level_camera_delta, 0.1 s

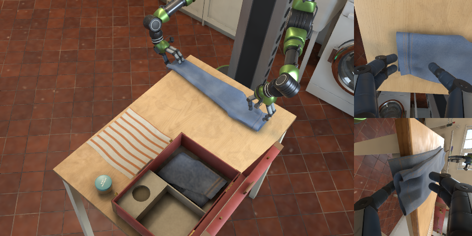R 61 1324 1385, 69 46 -56, 36 -89 -28, 58, tips 0 -38 145, 12 38 147, -12 38 147. L 414 1258 1030, -1 100 0, -78 -1 63, 59, tips 0 39 145, 12 -37 146, -12 -38 146. Base. Camera 1323, 4 79 62, 100 -5 0

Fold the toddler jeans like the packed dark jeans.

R499498501500500500490t500505500i500495499m500495499 L500500500500500500501t500500500i500500500m500500500 B500500500
